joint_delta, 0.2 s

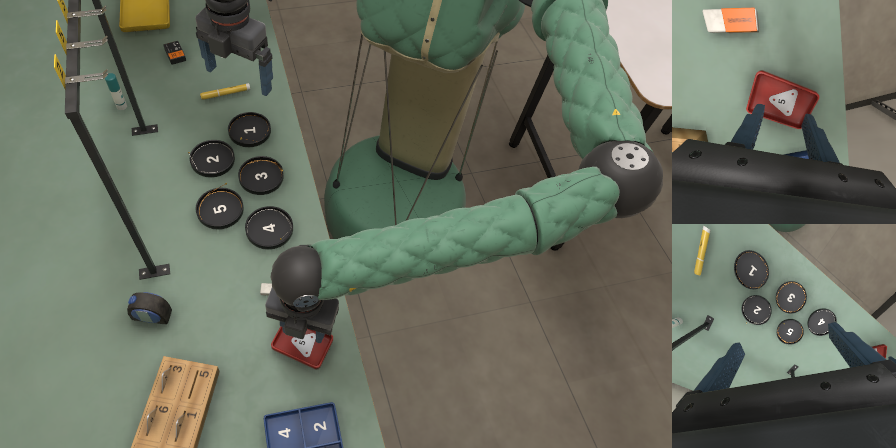R joints 101 49 -83 123 -76 99 -105, 620 -164 1139, 0 0 -100, 0 100 0, 110. L joints 92 31 -99 81 92 -82 62, 911 140 917, 0 0 -100, -21 98 0, 50. Torso joints 642. Camera 1231 341 1853, -49 -23 -84, -48 88 4

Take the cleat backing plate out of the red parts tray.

L487496499495491509500500
